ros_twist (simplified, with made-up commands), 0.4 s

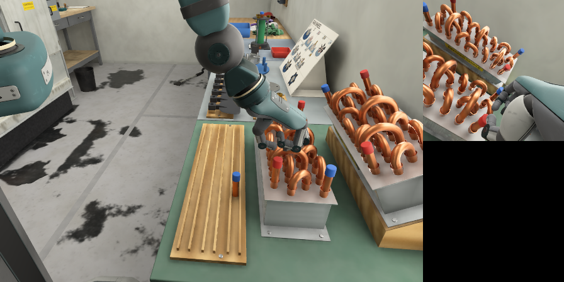R 514 -250 161, 7 8 -99, 78 -63 0, 2, tips 18 35 106, 19 60 107, 7 44 70. Base. Camera 194 -583 468, 39 75 -53, 89 -46 -1

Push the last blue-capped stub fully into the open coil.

twist: {linear: {x: -0.068, y: 0.155, z: -0.091}, angular: {x: -0.35, y: 0.18, z: 0.79}}
gripper: {position: 0.015}
thumb: {thumb_x: -0.004, thumb_y: -0.022, thumb_z: -0.001}
index: {index_x: -0.003, index_y: 0.021, index_z: -0.001}
middle: {middle_x: -0.002, middle_y: -0.002, middle_z: 0.011}
cmd_vel: {linear: {x: 0.000, y: 0.000}, angular: {z: 0.000}}
